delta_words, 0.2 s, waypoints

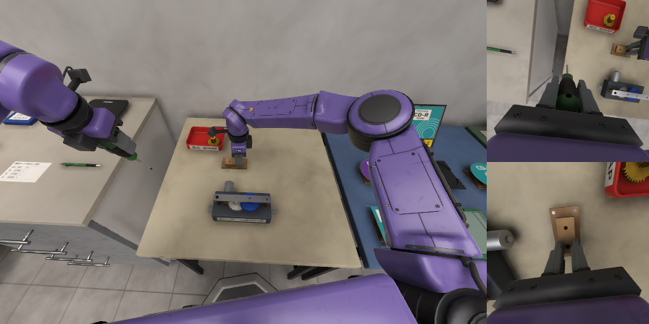R -17 546 437, 0 100 0, -4 -1 100, 18. L -292 320 296, 2 95 31, 100 0 -5, 35. Base. Head -8 52. Camera 574, 0 79 62, 100 0 0

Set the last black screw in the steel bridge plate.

R right 0 tipaway 0 close 18 L right 0 close 10 B500500500
